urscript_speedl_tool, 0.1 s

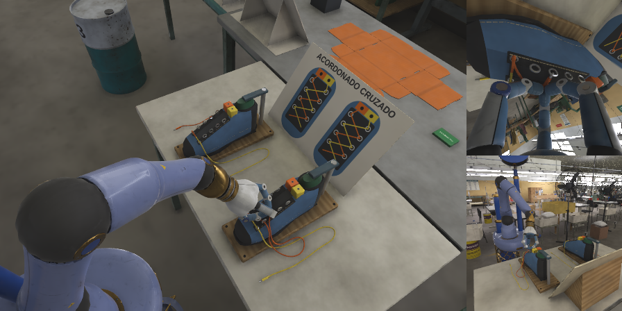R 95 732 380, 69 73 2, 69 -66 30, 0, tips 0 -10 133, 8 5 132, -4 3 133. Base. Camera 856, 0 79 61, 100 0 0

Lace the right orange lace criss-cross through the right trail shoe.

speedl(in_tool([0.027, 0.001, 0.005, 0.00, 0.00, 0.00]), a=5)
rq_move(255)
set_thumb([0.000, 0.000, 0.000])
set_index([0.000, 0.000, 0.000])
set_middle([0.000, 0.000, 0.000])
set_base([0.000, 0.000, 0.00])
